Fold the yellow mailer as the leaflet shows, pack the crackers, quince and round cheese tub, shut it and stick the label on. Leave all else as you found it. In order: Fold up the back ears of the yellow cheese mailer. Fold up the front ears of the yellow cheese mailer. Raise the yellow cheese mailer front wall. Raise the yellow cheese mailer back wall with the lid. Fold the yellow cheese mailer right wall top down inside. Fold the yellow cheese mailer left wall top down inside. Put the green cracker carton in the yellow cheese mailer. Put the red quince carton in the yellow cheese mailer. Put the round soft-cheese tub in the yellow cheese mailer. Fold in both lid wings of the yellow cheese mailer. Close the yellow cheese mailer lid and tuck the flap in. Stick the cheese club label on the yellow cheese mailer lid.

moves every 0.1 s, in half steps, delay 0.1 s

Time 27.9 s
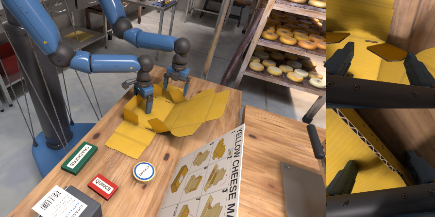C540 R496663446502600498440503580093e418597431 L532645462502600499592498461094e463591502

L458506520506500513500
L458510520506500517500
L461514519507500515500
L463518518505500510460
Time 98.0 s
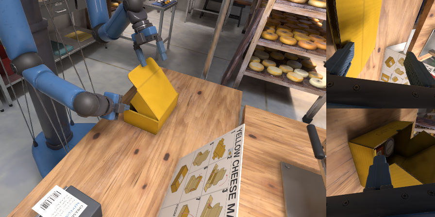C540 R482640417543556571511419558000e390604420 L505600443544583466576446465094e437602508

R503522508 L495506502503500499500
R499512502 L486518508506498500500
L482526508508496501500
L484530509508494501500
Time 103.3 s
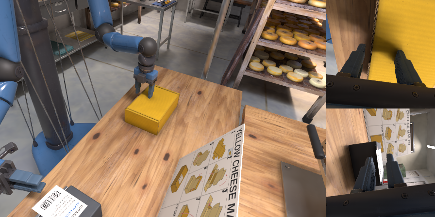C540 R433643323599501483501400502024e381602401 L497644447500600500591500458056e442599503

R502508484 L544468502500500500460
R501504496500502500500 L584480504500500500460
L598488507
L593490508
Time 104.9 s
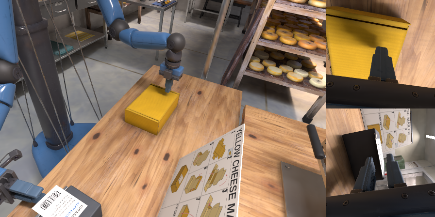C540 R441645318598500479500400500024e383601398 L524637449500600500591500458000e461590496

R521500495
hold
hold
R497498501500500500496
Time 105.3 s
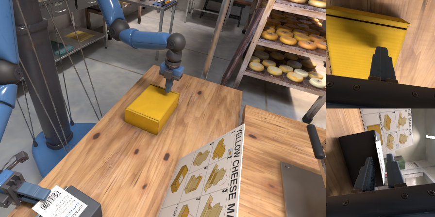C540 R443644318598500479500400500024e384600397 L524637449500600500591500458000e461590496

hold
hold
R500500500
R500500500500500500496
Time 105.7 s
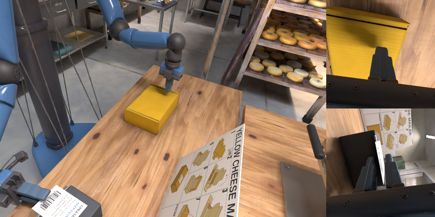C540 R443644318598500479500400500016e384601397 L524637449500600500591500458000e461590496

hold
R500500500500500500496
hold
R500498500500500500497
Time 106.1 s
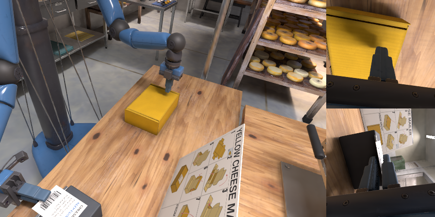C540 R443644318598500479500400500008e384600397 L524637449500600500591500458000e461590496

hold
R499500502500500500497
hold
R497496501
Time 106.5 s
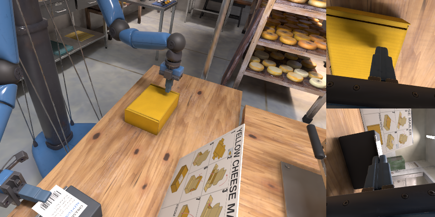C540 R443644318598500479500400500000e384601398 L524637449500600500591500458000e461590496

R496472500
R495448502
R498448506
R510458508
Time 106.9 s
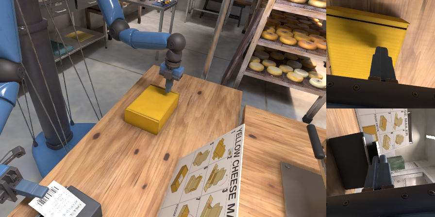C540 R443635319598501479501400500000e383602403 L524637449500600500591500458000e461590496

R542468520500500500500
R570480535501500503500
R584488549
R587492559499500502500
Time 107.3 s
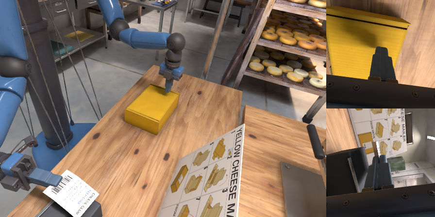C540 R456631326598502479502400499000e385604413 L524637449500600500591500458000e461590496

R585496564499498502500
R581500569501498503500
R577502574500500504500
R571502578
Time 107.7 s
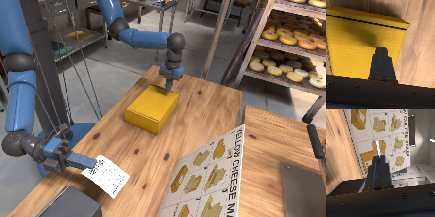C540 R474631341598505480505400499000e384605423 L524637449500600500591500458000e461590496

R566502585499500502500
R562502590500500504500
R555500591
R550498594501500503500
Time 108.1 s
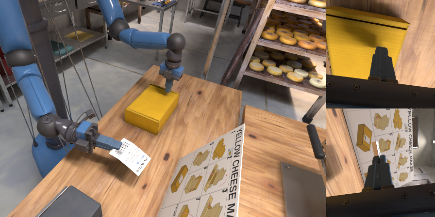C540 R489631363597508479508400499000e378604430 L524637449500600500591500458000e461590496

R545498596500500504500
R540498598500500504500
R535496601
R530494601501498503500
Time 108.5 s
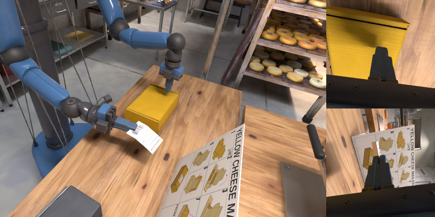C540 R496630383597510478510401498000e371604431 L524637449500600500591500458000e461590496

R522494594500498504500
R515494585501498503500
R510494585501498503500
R509494595501498503500
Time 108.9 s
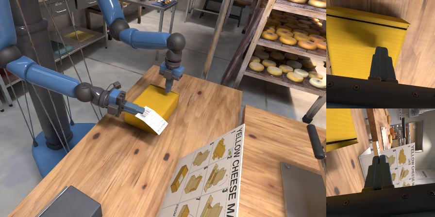C540 R500629406597513479513401498000e366603427 L524637449500600500591500458000e461590496

R503494606502496505500
R498496608502496505500
R491502603500496504500
R486508593501496503500
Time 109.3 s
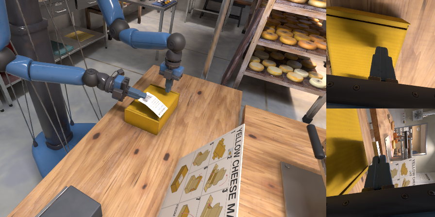C540 R499629426597516481516401497000e365603421 L524637449500600500591500458000e461590496

R486518570501496503500
R492530538
R499538515
R500544504
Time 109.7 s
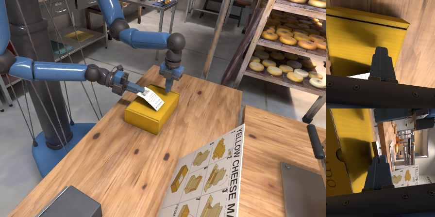C540 R497635436597517483517402497000e368603419 L524637449500600500591500458000e461590496

R499538502
R498518499
hold
R500500500
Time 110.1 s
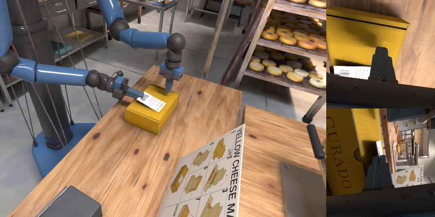C540 R497640436597518483517402497000e369603419 L524637449500600500591500458000e461590496

hold
L493500489
L483502466
L473502443
L466502427
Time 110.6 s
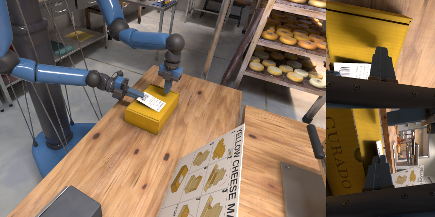C540 R497640437597518483517402497000e369603419 L522637444500600500591500458000e460589492

L467502430
L473506447
L483512466
L492520482
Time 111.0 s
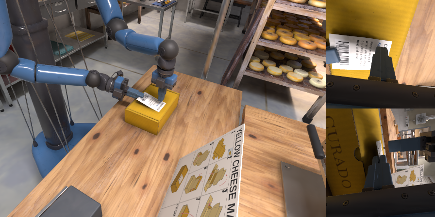C540 R497640436597518483517402497000e369603419 L515639429500600501591500458000e459586486

L497526492
L499530497
R498500499500500500509 L500524500
hold
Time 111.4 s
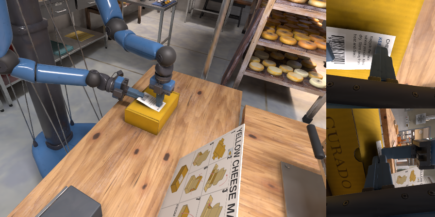C540 R497640436597518483517402497001e369603419 L515644428500600500591500458000e459586486

hold
hold
hold
hold
